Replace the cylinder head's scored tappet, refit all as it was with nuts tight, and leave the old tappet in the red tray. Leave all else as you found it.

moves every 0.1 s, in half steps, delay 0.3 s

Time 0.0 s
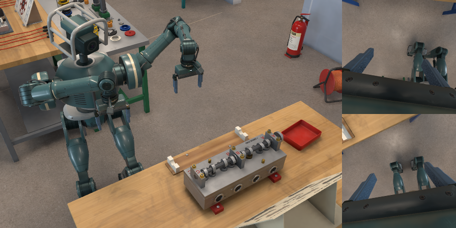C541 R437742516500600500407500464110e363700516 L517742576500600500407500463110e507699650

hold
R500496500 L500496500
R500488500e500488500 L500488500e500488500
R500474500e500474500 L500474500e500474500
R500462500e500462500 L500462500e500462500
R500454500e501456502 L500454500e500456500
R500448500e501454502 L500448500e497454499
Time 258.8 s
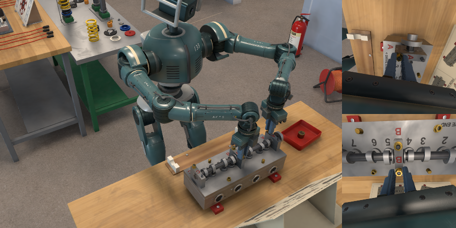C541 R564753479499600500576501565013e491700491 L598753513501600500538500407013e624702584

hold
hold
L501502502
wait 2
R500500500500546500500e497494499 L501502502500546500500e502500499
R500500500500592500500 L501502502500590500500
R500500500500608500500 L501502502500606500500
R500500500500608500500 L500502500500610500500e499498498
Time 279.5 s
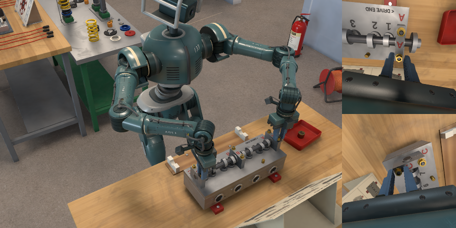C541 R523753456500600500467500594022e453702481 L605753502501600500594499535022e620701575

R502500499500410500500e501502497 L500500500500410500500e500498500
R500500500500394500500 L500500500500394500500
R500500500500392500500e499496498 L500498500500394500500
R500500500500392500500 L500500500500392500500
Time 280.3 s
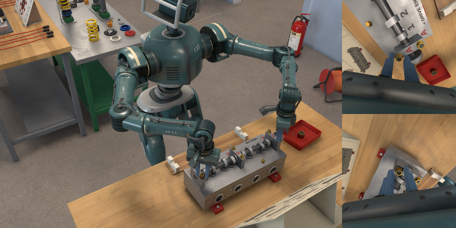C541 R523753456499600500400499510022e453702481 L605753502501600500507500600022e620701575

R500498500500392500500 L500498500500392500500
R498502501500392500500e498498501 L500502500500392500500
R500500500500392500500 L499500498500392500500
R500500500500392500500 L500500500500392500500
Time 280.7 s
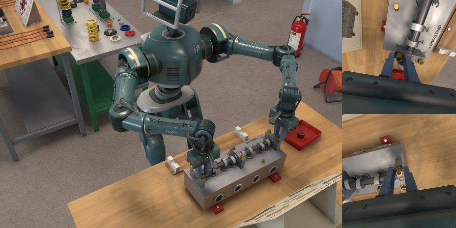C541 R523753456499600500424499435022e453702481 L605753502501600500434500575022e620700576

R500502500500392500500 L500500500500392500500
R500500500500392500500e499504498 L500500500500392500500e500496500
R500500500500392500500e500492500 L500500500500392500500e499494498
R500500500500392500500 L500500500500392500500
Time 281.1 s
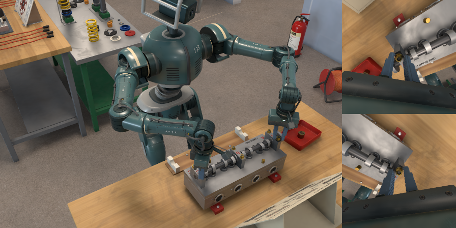C541 R523753456500600500494500400022e453702481 L605753502501600500400501504022e620701575

R500500500500392500500 L500500500500392500500
R500500500500392500500e499504498 L500502500500392500500e501500502
R500500500500392500500 L500500500500392500500
R500500500500392500500e500496500 L501500502500392500500e499500498
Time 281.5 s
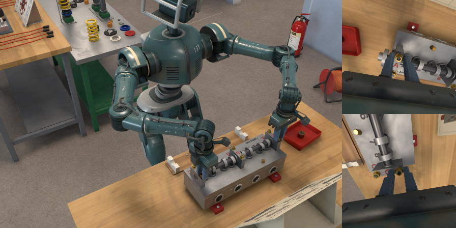C541 R523753456499600500568500427022e453701481 L605753502501600500428501431022e620701575

R500500500499394498500 L500500500500394500500
R502498499499392498500 L500500500498392501500e501496502
R500500500500394500500e500498500 L500500500498392501500e502494506
R500498500500392500500 L500500500500392500500
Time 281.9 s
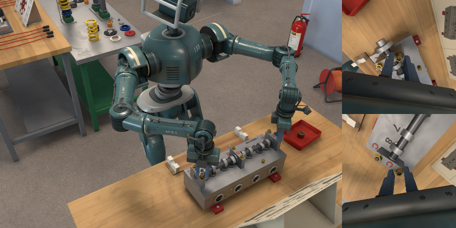C541 R523753456500600500600500499022e453701481 L605753502501600501500501400022e620701575

R500500500500400500500 L500498500500400500500
R500500500500436500500 L500500500500436500500
L500500500
R500500500500496500500
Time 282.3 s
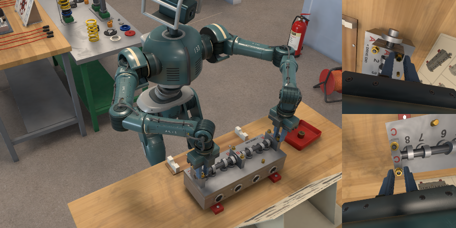C541 R523753456500600500572500569022e453701481 L605753502500600500571500429022e620700575

R500502500500500500478 L500500500500500500478
hold
hold
hold
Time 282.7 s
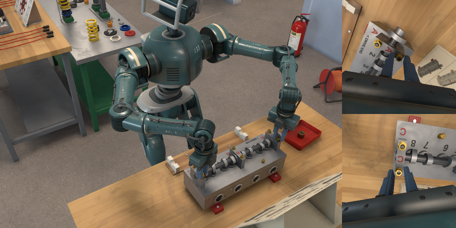C541 R523753456500600500564500577019e453702481 L605753502500600500578500437022e620700575

hold
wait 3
R500500500500546500500e498494501 L500500500500546500500
R500500500500592500500 L500500500500594500500
R500500500500610500500 L500500500500612500500
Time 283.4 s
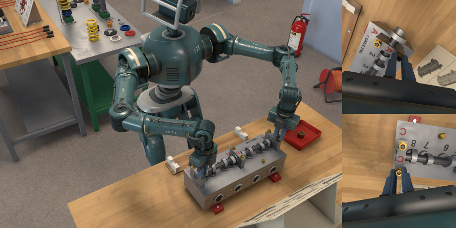C541 R523753455500600500565501576012e453702481 L605753502500600500578500437012e620700575

R500500500500612500500 L500500500500612500500e499500498
R500500500500612500500 L500500500500610500500
R500500500500612500500e503498501 L500500500500612500500
R500500500500612500500 L500502500500612500500e499498498
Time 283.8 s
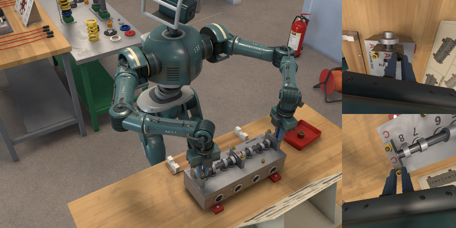C541 R523753455500600500597500523012e453701481 L605753502501600500524500403012e620701575

R500500500500612500500 L500502500500612500500
R500500500500610500500 L500502500500610500500
R500500500502612499500 L500502500500612500500e499498498
R500500500502612499500 L500502500500612500500
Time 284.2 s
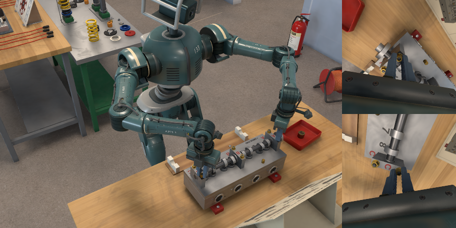C541 R523753455500600499576500435012e453701481 L605753502501600500436501423012e620701575

R500500500501610502500 L500502500500610500500
R500500500501612502500e502498499 L500502500500612500500
R500500500500612500500 L500502500500612500500
R500500500500610500500 L500502500500610500500
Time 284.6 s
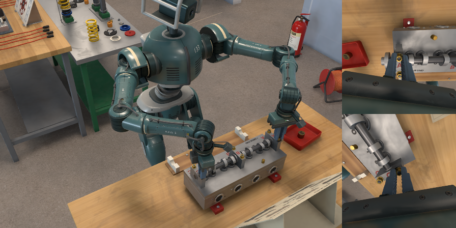C541 R523753455500600500503500400012e453702481 L605753502501600500400501495012e620701575

R500500500500612500500e499498498 L500502500500612500500e500498500
R500500500500612500500 L500502500500612500500
R500500500500612500500 L500502500500612500500
R500500500500612500500e499500498 L500502500500612500500
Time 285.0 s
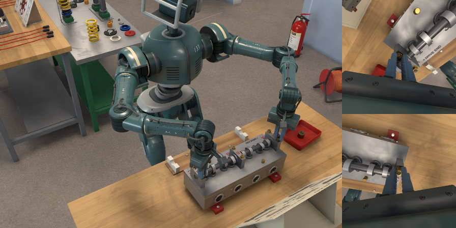C541 R523753455500600500428499430012e453702481 L605753502501600500429500570012e620701575

R500500500500612500500e499498498 L500502500500612500500e500496500
R500500500500610500500 L498502501500610500500
R500500500500610500500e499500498 L498502501500610500500
R500500500500612500500 L498502501500612500500
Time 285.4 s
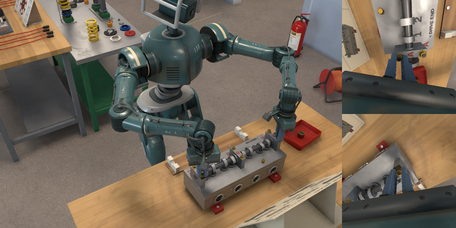C541 R523753455500600500400500507012e453702481 L605753502501600500506500600012e620701575

R500500500500610500500 L498502501500610500500
R500500500500612500500e500498500 L498502501500612500500e497498499
R500500500500604500510 L500502500500606500510
R500500500500566500500 L500502500501566502500
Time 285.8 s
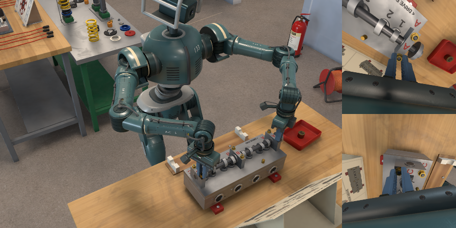C541 R523753455500600500438500578012e453702481 L605753502501600500577499564012e620701575

R500500500500524500500 L500500500500522500500
L500498500500504500500
hold
hold
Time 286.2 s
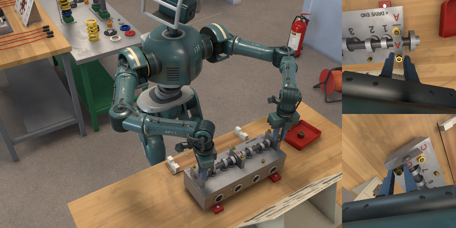C541 R523753455500600500483500599022e453702481 L605754502500600500598500519022e620701575

hold
R500502500500456500500 L500500500500454500500
R500500500500410500500e502498499 L500500500500410500500
R500500500500392500500 L500500500500392500500
R500500500500392500500e499500498 L500500500500392500500e500496500
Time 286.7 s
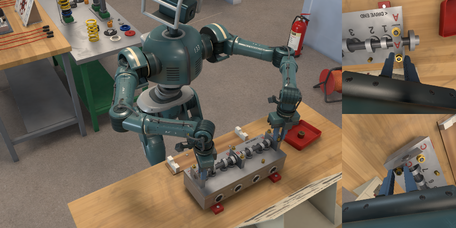C541 R523753455500600500480500598022e453702481 L605753502500600500598500522022e620701575

R500500500500392500500 L500502500500394500500
R500498500500392500500e502496499 L500500500500392500500
R500500500500394500500 L500500500502392499500
R500500500500392500500 L500500500502392499500
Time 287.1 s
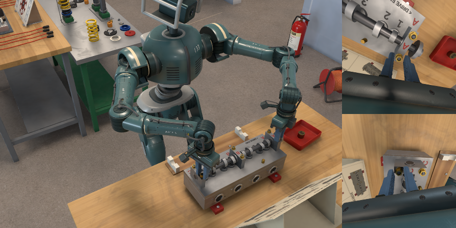C541 R523753456500600500416500554022e453702481 L605753502500600500553500585022e620701576

R500502500500392500500e500498500 L498500501500392500500e497504499
R500500500500394500500 L500500500500394500500
R500498500500392500500 L500500500500394500500e499498498
R500500500500392500500 L500500500500394500500
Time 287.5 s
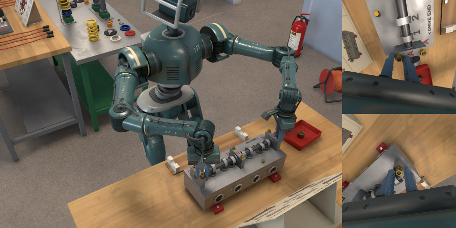C541 R523753455500600500403500477022e453702481 L605753502501600501475500597022e620701575

R500502500500392500500 L500500500500392500500
R500502500500392500500e499504498 L500500500500390500500e500496500
R500500500500392500500e499496498 L500500500500392500500
R500498500500392500500 L500500500500392500500
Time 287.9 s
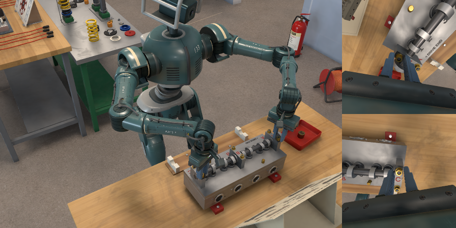C541 R523753455500600500449500414022e453702481 L605753502501600500413500550022e620701575

R500498500500392500500 L500500500500390500500
R500502500500394500500e500498500 L500500500500392500500e500506500
R500500500500392500500 L500500500500394500500
R500498500499390498500e499498498 L500500500500392500500e500496500
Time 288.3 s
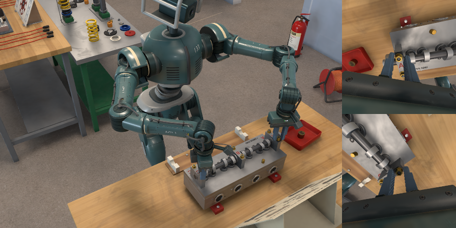C541 R523753456500600500527500404022e453702481 L605753502501600500404501471022e620701575

R500500500499394498500 L500500500500394500500
R500500500500392500500 L500498500500392500500
R500500500500392500500e502502499 L500500500500392500500e501498502
R500500500500392500500 L500500500500392500500
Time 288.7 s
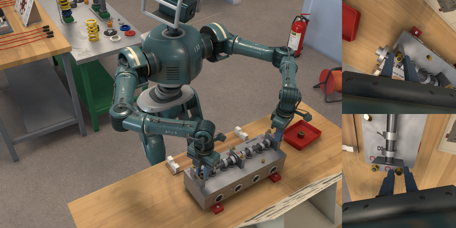C541 R523753456500600500588500453022e453702481 L605753502501600500454501411022e620701575

R500500500499392498500 L500500500500392500500
R500500500499400498500 L500500500500398500500
R500500500500438500500 L500500500500438500500
R500500500500476500500e501500497 L500500500500478500500e501494502
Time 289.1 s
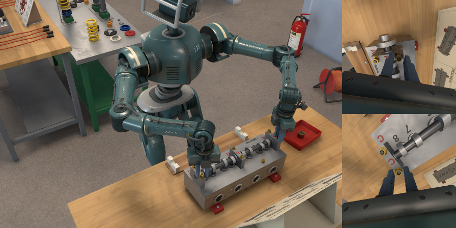C541 R523753455499600500595501531022e453702481 L605753502501600500532500405022e620701575

Re500488500 Le499492498
R500500500500500500478 L500500500500500500478
hold
hold
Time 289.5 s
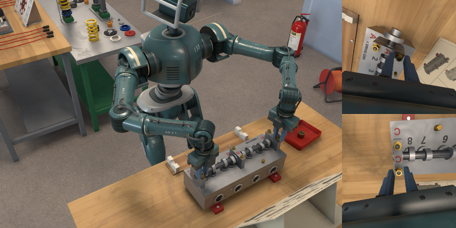C541 R523753456500600500576500564022e453702481 L605753502501600500565500424022e620700575

hold
hold
hold
hold
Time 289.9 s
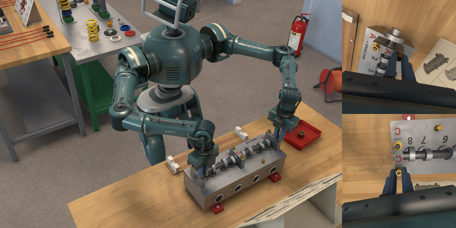C541 R523753455500600500577500564012e453701481 L605753502501600500565500424012e620700575

hold
R500502500500546500500 L500500500500546500500
R500502500500594500500 L500500500500592500500
R500502500500612500500 L500500500500610500500
R500502500501612502500e499504498 L500500500500612500500e501496502
R500502500501612502500e500496500 L500500500500612500500
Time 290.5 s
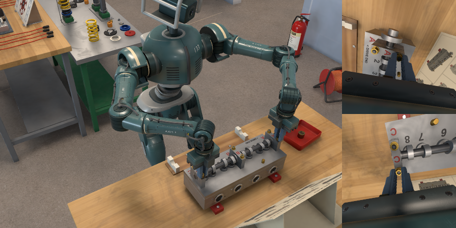C541 R523753455500600500593500536012e453701481 L605753502501600500537500407012e620701575

R500502500500612500500 L500500500500612500500
R500502500500610500500 L500500500500612500500
R500502500500612500500e500500500 L500500500500612500500e498504501
R500502500500612500500 L500500500500612500500
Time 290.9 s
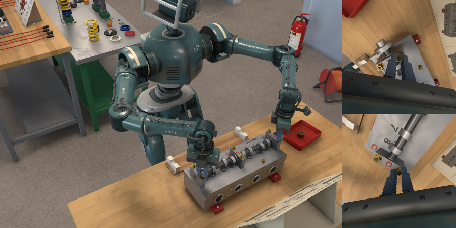C541 R523753455500600500589500455012e453701481 L605753502501600500456501410012e620700575

R500502500503610501500 L500500500500610500500
R500502500502612499500e502498499 L500500500500612500500e501496502
R500502500500610500500 L499500498500610500500
R500502500500612500500 L499502498500612500500
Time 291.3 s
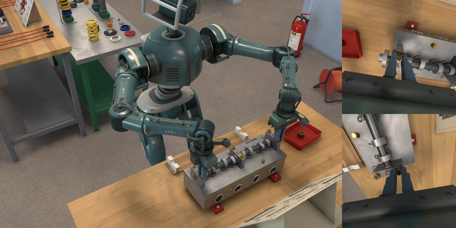C541 R523753455500600500526500404012e453702481 L605753502501600500404501472012e620701576

R500502500500612500500 L499500498500612500500
R500502500500612500500e499504498 L499500498500612500500e500496500
R500502500500612500500e500496500 L499502498500612500500e500496500
R500502500502612499500 L499500498500612500500
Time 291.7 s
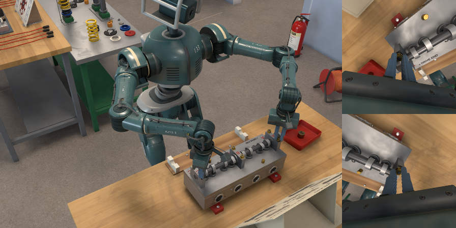C541 R523753455500600500447499415012e453702481 L605753502501600500414501552012e620701575

R500502500502612499500 L498500501500610500500
R500502500500612500500e499506498 L498500501500612500500e500498500
R500502500500612500500e501498497 L498500501500614500500
R500502500500610500500 L498500501500610500500
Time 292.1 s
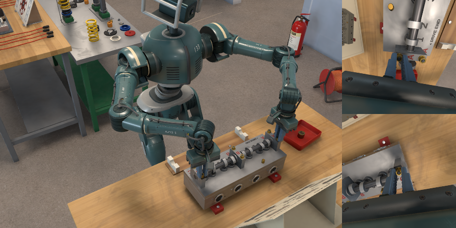C541 R523753455500600500404500472012e453702481 L605753502501600500470500596012e620701575

R500502500500610500500 L498500501500610500500
R500502500500612500500e502500499 L498500501500612500500
R500502500502612499500 L498500501500612500500
R500502500502612499500 L498500501500612500500
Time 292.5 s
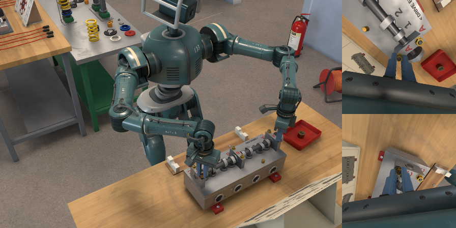C541 R523753455500600499421500561012e453702481 L605754502501600500559500580012e620701575

R500502500500602500510e500498500 L498500501500604500510e502504499
R500502500501566502500 L498500501500566500500
R500502500 L500500500500524500500
R500500500500504500500
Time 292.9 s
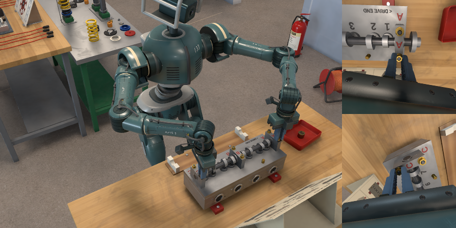C541 R523753456500600500490500599015e453702481 L605754502501600500599499512016e620701575

hold
hold
R500500500500454500500e499500498 L501502502500454500500e500494500
R500500500500410500500 L501502502500410500500
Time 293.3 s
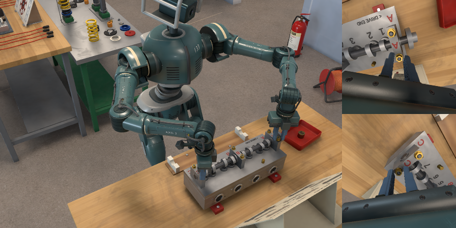C541 R523753456499600500501500600022e453702481 L605754502501600500600499501022e620702575

R500498500500394500500 L500498500500394500500
R500498500500392500500e499498498 L499498498500392500500
R500500500499390498500 L500500500500390500500
R500500500499392498500e496504500 L500502500500392500500e500496500
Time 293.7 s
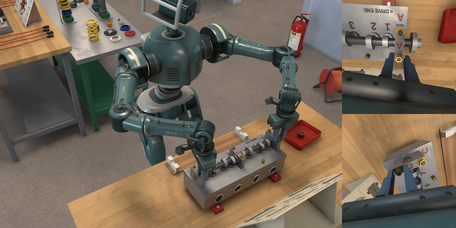C541 R523753456499600500460500592022e453702481 L605754502501600500591499542022e620701576

R500502500500392500500e502498499 L500502500500390500500
R500500500500392500500 L500498500500392500500
R500498500500392500500 L500498500500394500500
R500500500500394500500e502496499 L500500500501394502500e498504501
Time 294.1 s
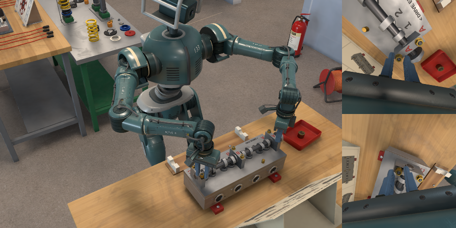C541 R523753456500600500403500524022e453702481 L605754502501600500522500598022e620700575

R502500499500394500500 L500502500500392500500
R500500500500392500500 L500500500500392500500
R500500500500390500500 L500498500500392500500e500496500
R498500501500394500500 L501500502500394500500
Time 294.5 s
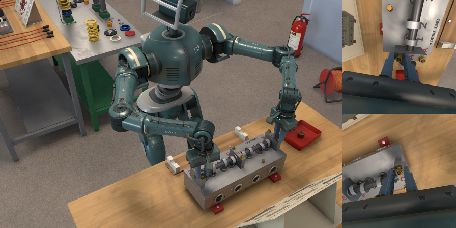C541 R523753456500600500415500447022e453702481 L605754502501600500446500584022e620701575

R500500500500392500500 L500500500500390500500
R500502500500392500500e500500500 L500502500500390500500
R500500500500392500500 L500500500500392500500
R500500500500392500500 L500500500500394500500
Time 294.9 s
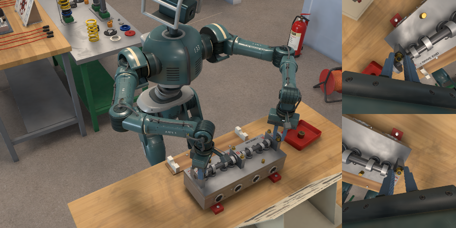C541 R523753456500600500479500402022e453702481 L605754502501600500402501519022e620701576

R500500500499392498500e501504497 L500500500501392502500e500496500
R500500500499392498500e498494501 L500500500500392500500e500494500
R500498500499392498500 L500500500500394500500
R500498500500392500500 L500500500500392500500
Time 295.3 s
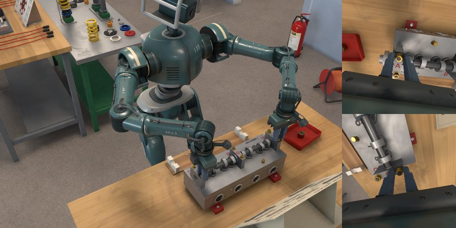C541 R523753456500600500557501418022e453702481 L605754502500600500419501442022e620701575

R499502498500392500500 L500500500500390500500e500498500
R500502500500392500500 L500500500500392500500
R500500500499392498500 L500500500500394500500
R500500500499398498500e499498498 L500502500500398500500
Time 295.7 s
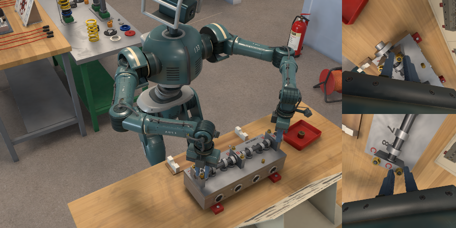C541 R523753456500600501599500484022e453702481 L605754502501600500486500401022e620701575

R500500500498438501500 L500500500500436500500
R500498500498478501500
R500500500500496500500 L500498500
R500500500500500500478 L500500500500500500478
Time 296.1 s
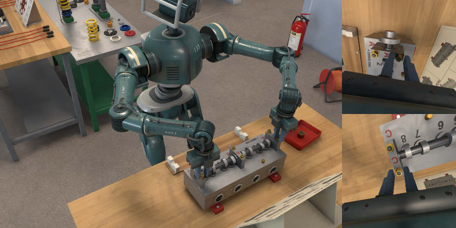C541 R523753455500600500589500546022e453702481 L605754502500600500548500412022e620701575

hold
R500500500 L500500500
hold
hold
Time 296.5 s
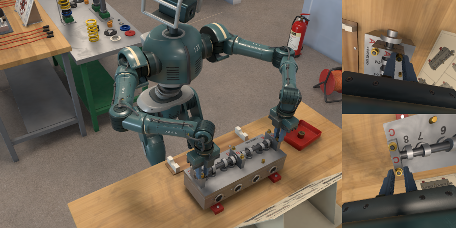C541 R523753456499600500587501550014e453701481 L605754502500600500551500414013e620701575

hold
R500500500500546500500e499500498 L500500500500546500500e500492500
R500500500500590500500 L500500500500590500500
R500500500500608500500 L500500500500608500500
R500500500500608500500e499500498 L500500500500608500500
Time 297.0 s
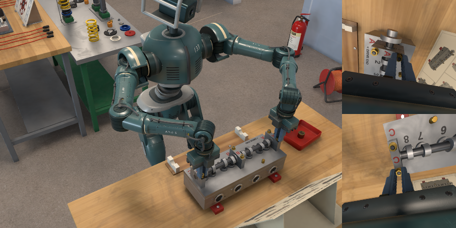C541 R523753456499600500592501538012e453701481 L605754502500600500540500408012e620701575

R500500500500610500500 L500500500500610500500
R500500500500610500500e499502498 L500500500500610500500e501496502
R500500500500610500500 L500500500500610500500
R500500500500610500500e499496498 L500500500500610500500
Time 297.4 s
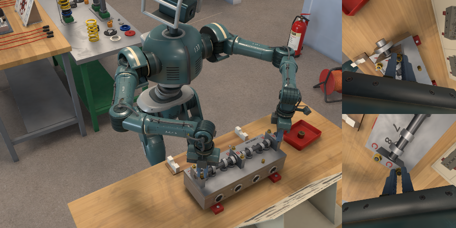C541 R523753456499600500591500459012e453702481 L605754502501600500461501408012e620701575

R500500500500608500500 L500500500500608500500
R500500500500610500500 L500500500500610500500
R500502500500608500500e499500498 L500500500500608500500
R500502500500610500500e499498498 L500502500500610500500e500496500
